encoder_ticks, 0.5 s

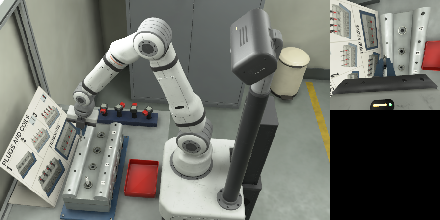R joints 11 17 127 0 23 -102, 501 -87 230, 21 -4 -98, -98 -1 -21, 9. Torso joints 605. Base. Camera 131 856 1341, 3 -70 -71, -100 -7 2
2175,2244,3493,2048,2315,892,9,605,0,0,2048

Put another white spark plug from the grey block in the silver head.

2085,2250,3507,2049,2415,320,0,605,0,0,2048
